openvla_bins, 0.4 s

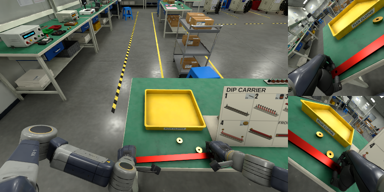R 312 288 592, 0 72 69, -6 -69 72, 10, tips 17 30 106, 17 67 107, 6 43 68, -10 40 61, -21 40 54. L -54 301 579, 0 72 70, 6 70 -71, 12, tips 17 -28 107, 18 -64 108, 6 -45 64, -10 -42 57, -21 -41 52. Base. Head 0 43. Camera 613, 0 -73 -68

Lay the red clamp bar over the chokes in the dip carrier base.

128 120 120 128 128 128 0 129 128 127 128 128 128 128 128 126 128 129 126 128 129 126 128 120 120 128 128 128 0 128 128 128 128 128 128 128 128 128 128 128 128 128 127 127 128 128 128 128 128
